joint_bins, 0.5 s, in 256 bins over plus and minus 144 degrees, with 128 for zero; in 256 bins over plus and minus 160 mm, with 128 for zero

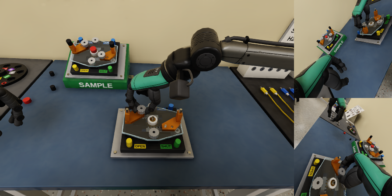R joints 117 66 -100 129 89 -51 13, 440 -101 78, 2 2 -100, 60 80 2, 19, tips 14 32 123, 24 65 125, 6 65 124, -10 41 63, -21 39 57. L joints 41 67 -11 133 82 -81 10, 428 204 109, 0 0 -100, -77 64 0, 21, tips 15 -28 125, 24 -65 126, 6 -64 126, -10 -40 66, -22 -39 60. Torso joints 180. Base. Head -16 32. Camera 176 -24 379, 69 -23 -69, -26 -96 6

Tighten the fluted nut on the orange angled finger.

128 114 129 132 107 97 193 9 128 125 130 128 129 129 128 129 128 127 128 125 128 129 125 128 128 128 128 128 128 128 57 128 128 128 128 128 128 128 128 128 128 128 128 128 128 128 128 128 128 128 128 128
